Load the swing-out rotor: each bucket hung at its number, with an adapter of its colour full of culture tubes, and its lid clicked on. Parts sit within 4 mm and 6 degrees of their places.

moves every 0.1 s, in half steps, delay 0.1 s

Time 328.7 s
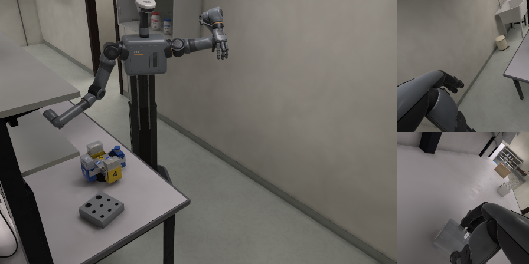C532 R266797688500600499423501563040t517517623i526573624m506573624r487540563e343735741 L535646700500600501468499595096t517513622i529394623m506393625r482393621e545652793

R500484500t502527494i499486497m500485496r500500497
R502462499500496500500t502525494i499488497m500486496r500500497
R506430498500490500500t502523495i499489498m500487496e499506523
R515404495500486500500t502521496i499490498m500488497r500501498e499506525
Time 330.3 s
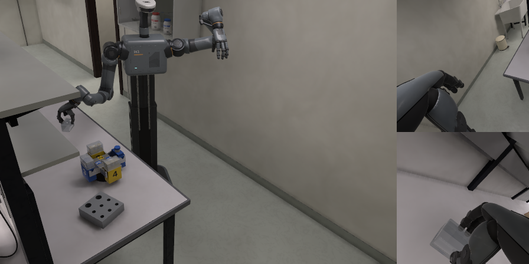C532 R325752663499600499400499493041t517516623i526573625m506573625r486543556e358741748 L535645700500600501468499595096t517513622i529394623m506393625r482393621e545652793

R615498452499462498500
R613500452500462500500
R615500452500464500500e520498477
R615500454499466498500
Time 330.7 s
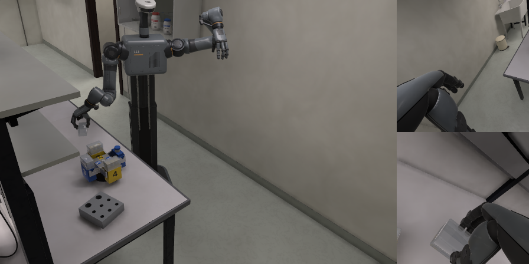C532 R351752653499600499406499465041t517516623i526573625m506573625r486543556e363740743 L535645700500600501468499595096t517513622i529394623m506393625r482393621e545652793

R614502454499466498500
R613502452499468498500
R615502452500472500500
R615504454500474500500
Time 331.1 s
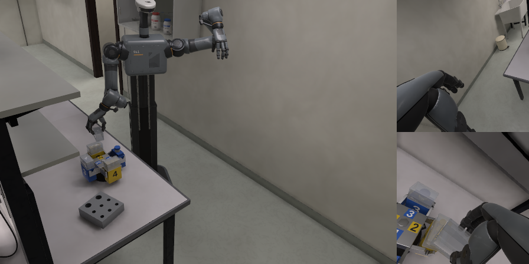C532 R373753643500600499416499446041t517516623i526573625m506573625r486543556e371739736 L535645700500600501468499595096t517513622i529394623m506393625r482393621e545652793

R606506457499476498500
R593508463497482499500
R567512473497488499500e517488474
R541512483499492498500e500492479
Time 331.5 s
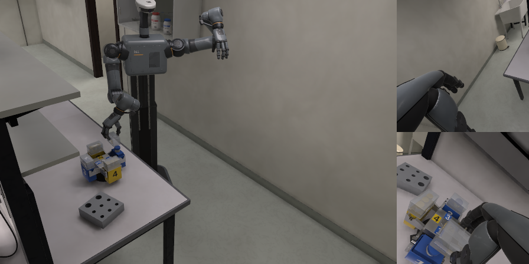C532 R396754634499600499426499433041t517516623i526573625m506573625r486543556e378735728 L535646700500600501468499595096t517513622i529394623m506393625r482393621e545652793

R517508493e495496489
hold
hold
hold
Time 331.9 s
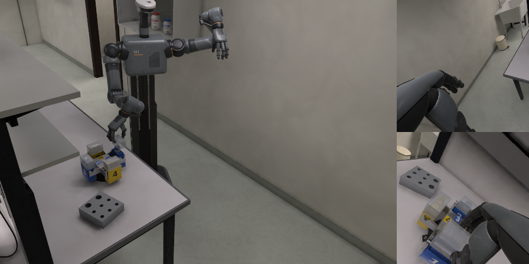C532 R399756633500600499427499431041t517516623i526573625m506573625r486543556e377735727 L535645700500600501468499595096t517513622i529394623m506393625r482393621e545652793

R492500500499498498500
R485502500499496498500e475502501
R484504501e470502497
R487508500e476500497
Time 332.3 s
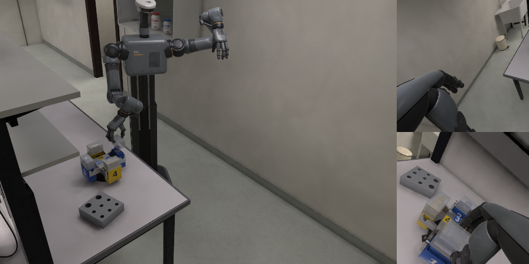C532 R397756633501600499429500430041t517516623i526573625m506573625r486543556e373735727 L535646700500600501468499595096t517513622i529394623m506393625r482393621e545652793

R494520500e476500497
R497530499e472498496
R500536500e469498495
R500536500e474498496
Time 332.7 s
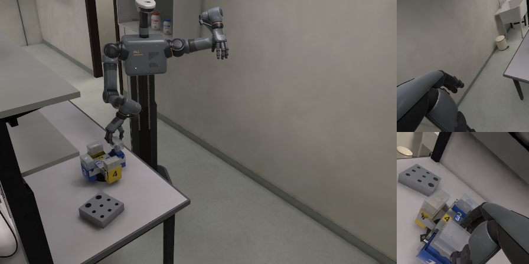C532 R396761633501600499429500430041t517516623i526573625m506573625r486543556e367735726 L535645700500600501468499595096t517513622i529394623m506393625r482393621e545652793

R498532501e483500499
R498524501
R500516500
R503512501
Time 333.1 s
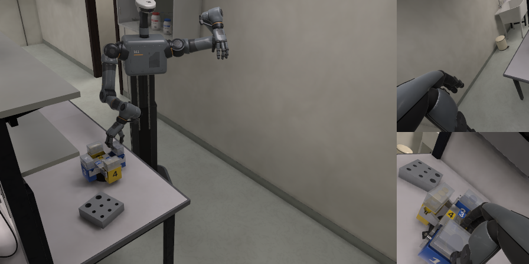C532 R396768633501600499429500430041t517516623i526573625m506573625r486543556e365735726 L535645700500600501468499595096t517513622i529394623m506393625r482393621e545652793

hold
R500502500
hold
hold
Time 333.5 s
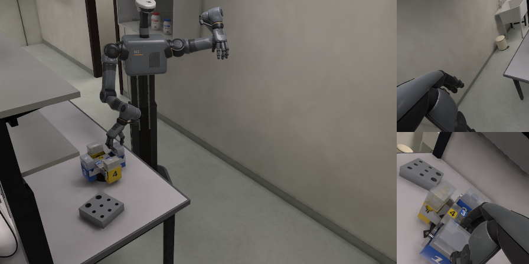C532 R397769633501600499429500430041t517516623i526573625m506573625r486543556e365735726 L535646700500600501468499595096t517513622i529394623m506393625r482393621e545652793

hold
hold
R498508501
R498518501
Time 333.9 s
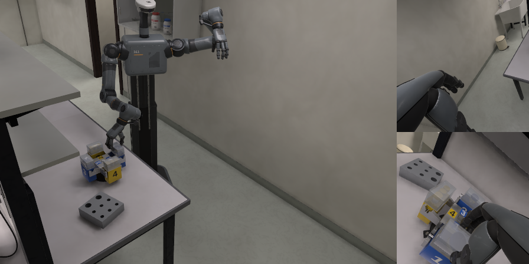C532 R396769633501600499429500430041t517516623i526573625m506573625r486543556e365735726 L535645700500600501468499595096t517513622i529394623m506393625r482393621e545652793

R499524503
R498532501
R498536501503500501500t501522496i500491498m500489497
R498536501t502523496i499489498m500488497
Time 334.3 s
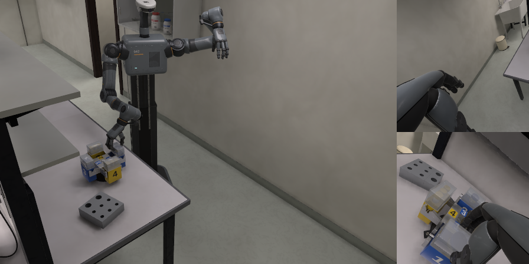C532 R397770633501600497429499430040t517515623i526572625m506572624r486543556e366735726 L535645701500600501468499595096t517513622i529394623m506393625r482393621e545652793

R496536501t502524496i499489498
Rt502526495i499488498m500487497
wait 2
R496522501
R496508501
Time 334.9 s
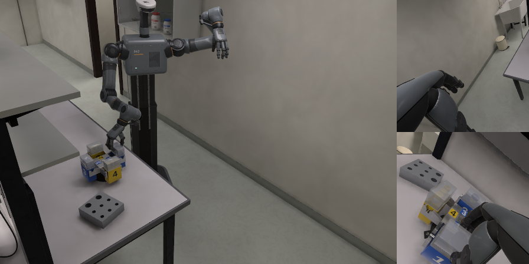C532 R397770633501600498429499430040t517515623i526572625m506572624r486543556e366735726 L535645701500600501468499595096t517513622i529394623m506393625r482393621e545652793

R496500499
R498492501t502524495i499489497m500488496
R499486503t502523496
R499482503t502522497i499491498m500489497
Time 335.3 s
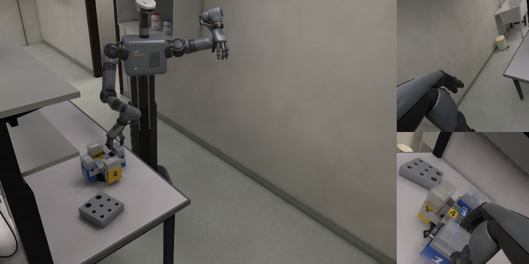C532 R396770633500600500429500430040t517515623i526572625m506572625r486543556e366735726 L535646700500600501468499595096t517513622i529394623m506393625r482393621e545652793

Rt501521497m500490497
Rt501520497
Rt501519497i499492499
Rt501518497m500491497
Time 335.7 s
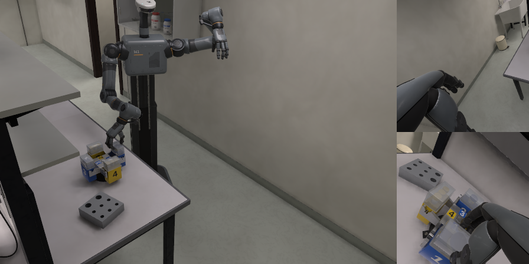C532 R396768633500600499429500430041t517515624i526572625m506572625r486543556e366735726 L535645700500600501468499595096t517513622i529394623m506393625r482393621e545652793

hold
Rt501517497i499493498
Rt501513498i500494499m500493498
R499504503t500505500i500498500m500497500
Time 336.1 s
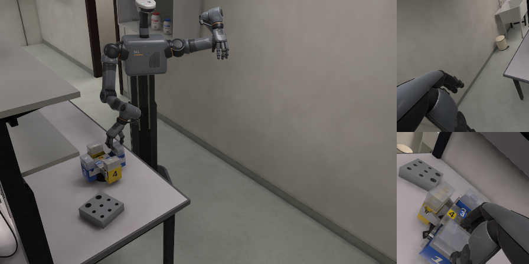C532 R396768633500600499429500430041t517515624i526572625m506572625r486543556e366735726 L535645700500600501468499595096t517513622i529394623m506393625r482393621e545652793

R499514503t500499500i500501500m500501500
Rt500499500i500501500
Rt500499500i500502500m500502500
R499500503t500498500i500502500m500502500
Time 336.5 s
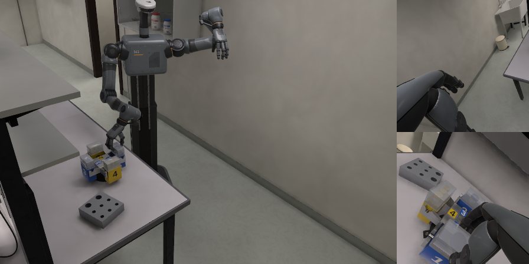C532 R396770633500600499429499430045t517513624i526574625m506574625r486543556e366735727 L535646700500600501468499595096t517513622i529394623m506393625r482393621e545652793

R500496500t500496500i501506500m500506500r500500501
R500484500t500492499i501511499m500512499r500499505
R500468500t500488499i501515499m500515499
R501442502t500490500i501513500m500513500r500499505
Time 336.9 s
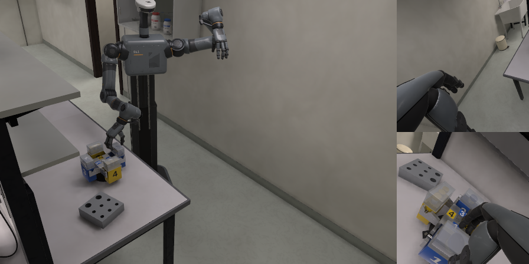C532 R396766633500600499429500430065t517505623i527586625m506586625r487542560e366735726 L535645700500600501468499595096t517513622i529394623m506393625r482393621e545652793

R503420503t500496500i501507500r500499505e500490481
R515418514m500503500r500499505e506490479
R527430525
R541456538
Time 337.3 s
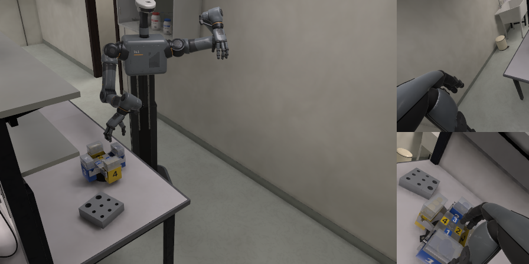C532 R400748637501600499429499430076t517501623i528593625m506593625r487540566e368733723 L535645700500600501468499595096t517513622i529394623m506393625r482393621e545652793

R550482547
R544496541
R530500528
R515500514
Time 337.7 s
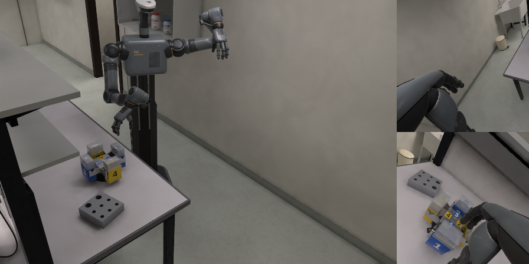C532 R409747645500600499429499430076t517501623i528593625m506593625r487540566e372735725 L535646700500600501468499595096t517513622i529394623m506393625r482393621e545652793

hold
R500502500
hold
hold
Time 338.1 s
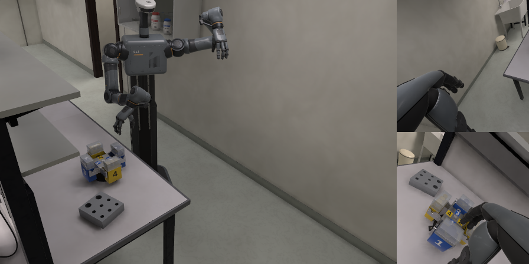C532 R409747645500600499429500430076t517501623i528593625m506593625r487540566e373735726 L535645700500600501468499595096t517513622i529394623m506393625r482393621e545652793

hold
hold
hold
hold
hold
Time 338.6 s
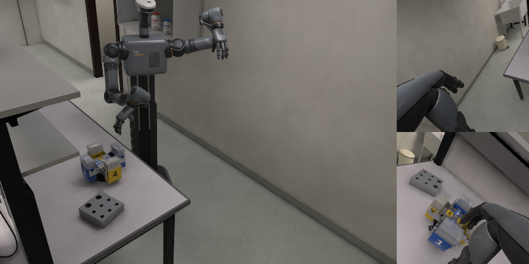C532 R409747645500600499429500430076t517501623i528593625m506593625r487540566e373735726 L535645700500600501468499595096t517513622i529394623m506393625r482393621e545652793

hold
hold
hold
hold
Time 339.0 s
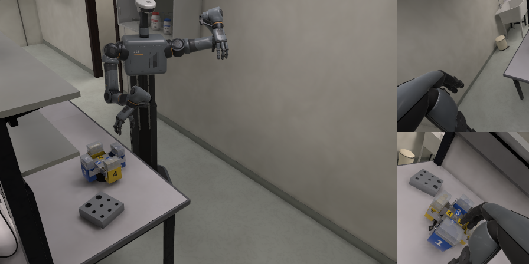C532 R409747645500600499429500430076t517501623i528593625m506593625r487540566e373735726 L535645700500600501468499595096t517513622i529394623m506393625r482393621e545652793

hold
hold
hold
hold
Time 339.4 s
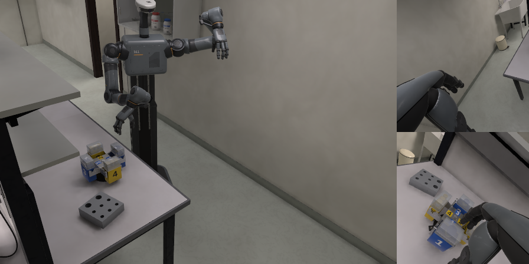C532 R409747645500600499429500430076t517501623i528593625m506593625r487540566e373735726 L535645700500600501468499595096t517513622i529394623m506393625r482393621e545652793

done
